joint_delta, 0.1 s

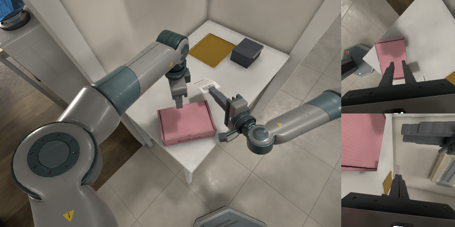R joints 76 37 -103 125 -9 -85 12, 700 -135 974, 97 5 -24, 24 -2 97, 0. L joints 103 8 -109 68 -72 79 -45, 708 7 979, 0 0 -100, 98 -20 0, 28. Torso joints 692. Base. Camera 370 113 1539, 47 -9 -88, -37 -92 -10

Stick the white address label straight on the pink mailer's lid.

R480374527495564330495499 L500500500501500500501500 B500500500
